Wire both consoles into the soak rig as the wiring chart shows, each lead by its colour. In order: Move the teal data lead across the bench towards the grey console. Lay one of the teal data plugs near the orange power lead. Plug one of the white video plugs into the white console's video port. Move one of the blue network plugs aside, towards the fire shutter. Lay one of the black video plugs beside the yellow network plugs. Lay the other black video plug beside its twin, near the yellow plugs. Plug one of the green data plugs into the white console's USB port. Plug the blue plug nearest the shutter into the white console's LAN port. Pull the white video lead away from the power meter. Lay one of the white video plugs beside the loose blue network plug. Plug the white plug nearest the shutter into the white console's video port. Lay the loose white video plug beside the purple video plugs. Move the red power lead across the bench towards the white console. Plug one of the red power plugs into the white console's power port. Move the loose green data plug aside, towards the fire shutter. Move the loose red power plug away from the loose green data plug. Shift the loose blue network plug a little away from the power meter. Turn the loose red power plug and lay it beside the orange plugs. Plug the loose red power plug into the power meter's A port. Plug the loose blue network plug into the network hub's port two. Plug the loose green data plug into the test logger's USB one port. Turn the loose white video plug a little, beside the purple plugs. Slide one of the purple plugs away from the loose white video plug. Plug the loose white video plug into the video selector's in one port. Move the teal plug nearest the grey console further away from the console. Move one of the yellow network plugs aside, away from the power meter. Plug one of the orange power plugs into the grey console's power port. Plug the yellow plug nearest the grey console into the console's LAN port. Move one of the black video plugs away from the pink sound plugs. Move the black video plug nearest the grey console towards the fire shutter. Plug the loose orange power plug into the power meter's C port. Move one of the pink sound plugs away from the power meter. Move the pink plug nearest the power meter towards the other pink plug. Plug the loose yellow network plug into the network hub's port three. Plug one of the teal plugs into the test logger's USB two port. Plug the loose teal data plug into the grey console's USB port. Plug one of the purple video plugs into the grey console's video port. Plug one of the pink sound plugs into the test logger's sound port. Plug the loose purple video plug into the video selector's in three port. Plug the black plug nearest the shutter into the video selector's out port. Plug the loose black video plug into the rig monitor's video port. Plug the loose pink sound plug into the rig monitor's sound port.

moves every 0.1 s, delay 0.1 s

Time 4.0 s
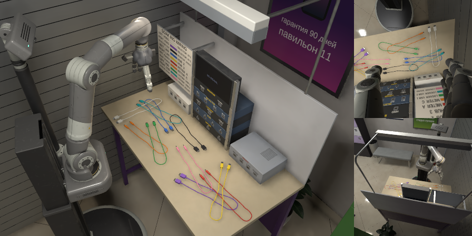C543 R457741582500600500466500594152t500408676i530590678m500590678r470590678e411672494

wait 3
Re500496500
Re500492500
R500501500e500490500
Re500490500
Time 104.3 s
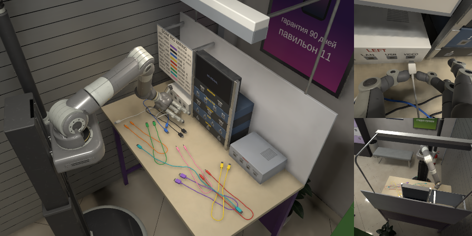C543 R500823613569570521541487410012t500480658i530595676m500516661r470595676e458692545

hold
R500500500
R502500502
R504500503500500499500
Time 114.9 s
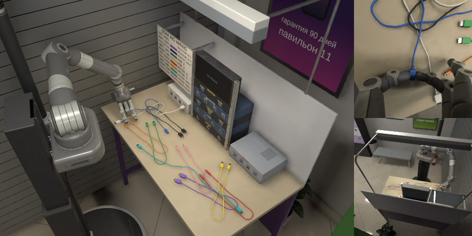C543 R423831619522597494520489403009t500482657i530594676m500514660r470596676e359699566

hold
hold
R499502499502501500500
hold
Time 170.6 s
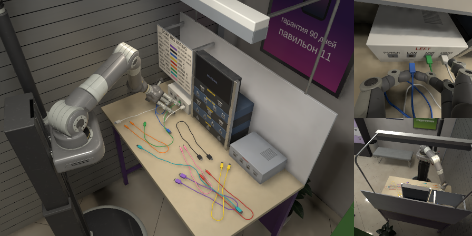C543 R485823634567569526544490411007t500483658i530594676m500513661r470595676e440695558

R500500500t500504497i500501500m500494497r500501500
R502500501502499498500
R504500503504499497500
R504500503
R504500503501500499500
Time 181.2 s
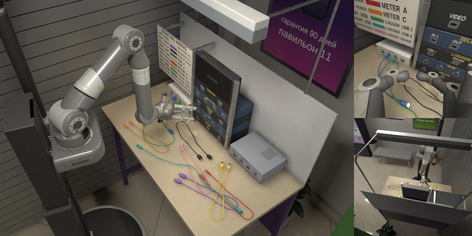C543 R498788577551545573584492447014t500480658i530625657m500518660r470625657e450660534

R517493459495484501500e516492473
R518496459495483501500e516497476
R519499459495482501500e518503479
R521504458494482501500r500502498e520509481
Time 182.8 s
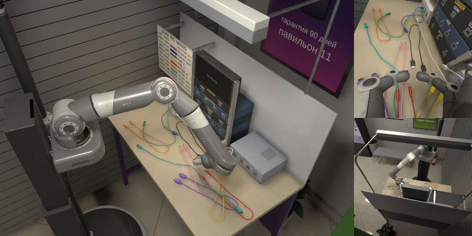C543 R534809505477568570590488542014t500480658i530625657m500518660r470626656e486694495

R515533477499495498500r500502498
R509529486r500501500
R505524493r500501500
R502513498r500498501
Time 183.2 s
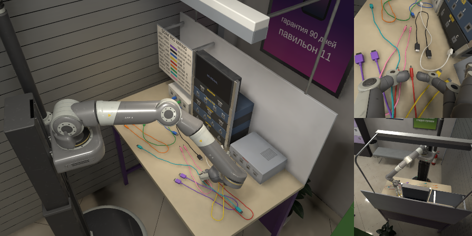C543 R539823496472569567586487549014t500480658i530625657m500518660r470626655e489712484

R500504500
Rr500499501
Rr500504496
Rr500505496
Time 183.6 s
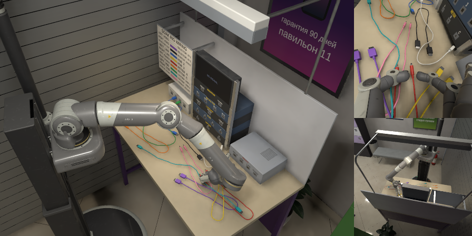C543 R540825496473569567587487548014t500480658i530625657m500518660r470622659e489715483

R500499500t500499500m500501500
R497489499r500501499
R493478498500501500500
R488476496500507500500
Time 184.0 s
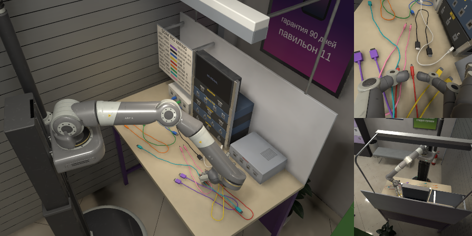C543 R539822496474569567587486548016t500479658i530625657m500518660r470625657e489713484

R481481494500514500500
R476488493500517499500e494466517
R474493492500518499500
R472497492501518500500
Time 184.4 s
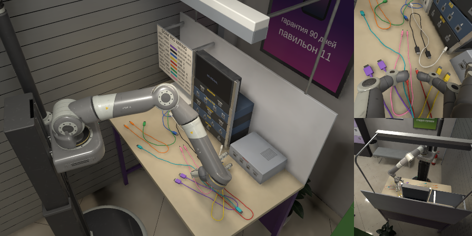C543 R530815493490570571595485528016t500479658i530625657m500519660r470625657e487697490

R470499491501518500500
R471500492500518500500
R475500496500518500500
R480501499500518499500e496488504
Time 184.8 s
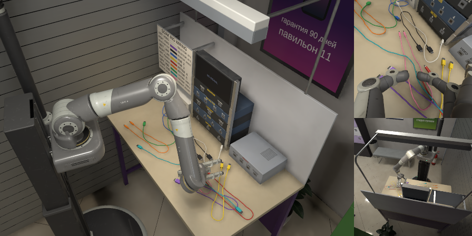C543 R518814490512569571599484499016t500479658i530625657m500519660r470625657e485687492

R484501500500518499500e496490504
R488501502500517500500e496490503
R493500505500518500500e496490504
R499500509500518499500e495489508
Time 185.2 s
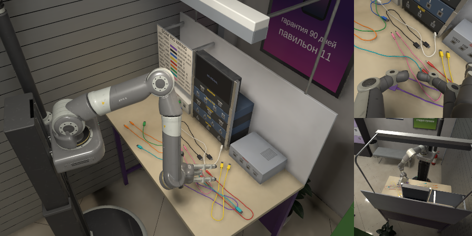C543 R513815490532569565595483472016t500479658i530625657m500519660r470625657e483682493

R503500512500518499500e495492508
R508501515500518499500e494491513
R513500519499518499500
R518500524499518499500
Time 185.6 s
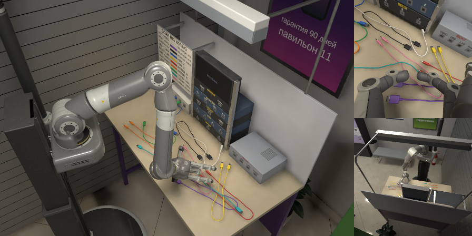C543 R515815495550568554583482447016t500479658i530625657m500519660r470625657e481678497

R523501527500519499500
R529501530500519499500e486494533
R533500534499518499500e482496540
R536500538499518499500e481498539
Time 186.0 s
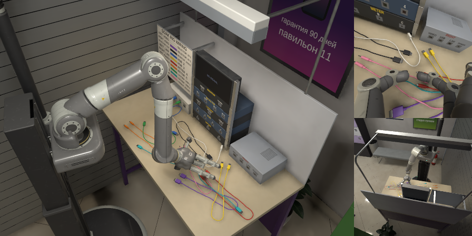C543 R527815507563568538564481426016t500479658i530625657m500519660r470625657e476674508

R539500538499518499500e480502539
R538502536498518499500e480508540
R537505535498518499500e479514542
R534510533499515499500e482524540
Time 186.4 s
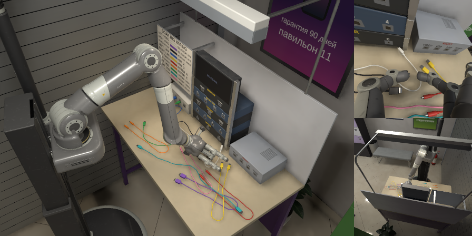C543 R544816522571568518542480411016t500479658i530625657m500519660r470625657e468675524

R532514531499511499500
R526517523499507499500
R518518515
R510513507
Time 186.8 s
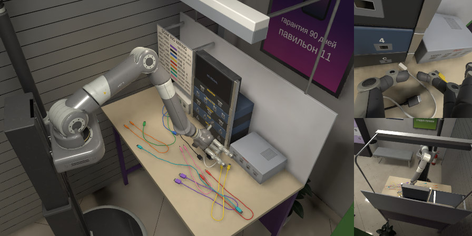C543 R556823534573568507528479406016t500479658i530625657m500519660r470625657e463686537

hold
hold
R500499500
hold
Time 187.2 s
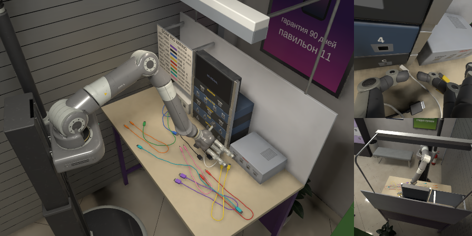C543 R557825535574567507528479407016t500479658i530625657m500519660r470625657e463690539

R501500500
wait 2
R500503500500500501500
R500507500501500501500
R499511500
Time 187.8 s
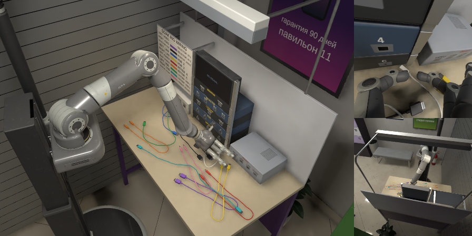C543 R558826535573568507529479407016t500479658i530625657m500519660r470625657e463691538

R499513500
R500510500
R501506500
R500503499
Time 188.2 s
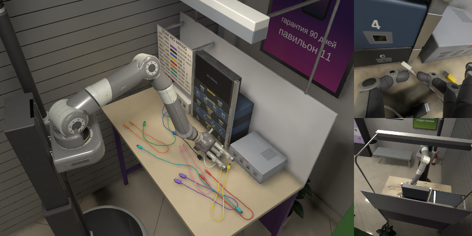C543 R557831535573568508529480406016t500479658i530625657m500519660r470625657e465695538

hold
hold
R501502499t500504500m500496500
R502501499t500505500
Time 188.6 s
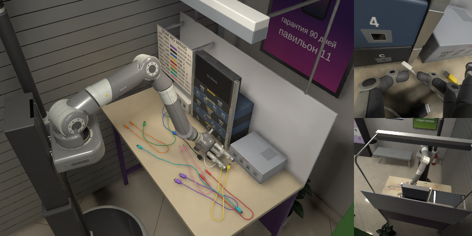C543 R558831535573568508529480406016t500479657i530625657m500518660r470625657e465695538

R502501499m500496500
Rt500499500m500496500
Rm500496501
Rm500496501
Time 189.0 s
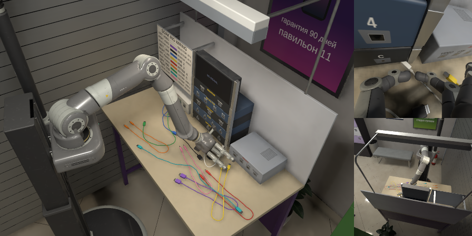C543 R558831535573568508529480406008t500483657i530625657m500514660r470625657e465695537

Rm500495500
Rm500495500
Rm500495500
Rm500495500
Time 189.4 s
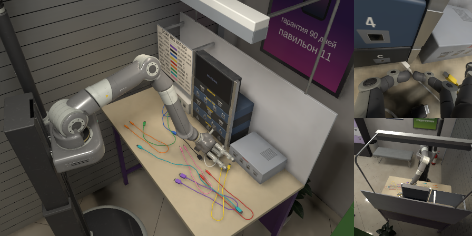C543 R558831535573568508529480406004t500481657i530625657m500509660r470625657e465695537

Rm500495500
Rt500503500i500499501m500498499r500499501
Rt500504499i500495504m500497497r500496503
R500501500501496504500t500503499i500496503m500500498r500497502
